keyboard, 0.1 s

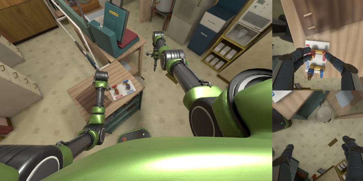R 164 753 650, -1 100 10, -3 -10 99, 126, tips 0 -75 146, 12 74 147, -12 74 147. L -247 795 423, 3 100 -6, -45 7 89, 36, tips 0 27 145, 12 -26 147, -12 -26 147. Base. Camera 956, 0 90 44, 100 0 0

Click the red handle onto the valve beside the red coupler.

-
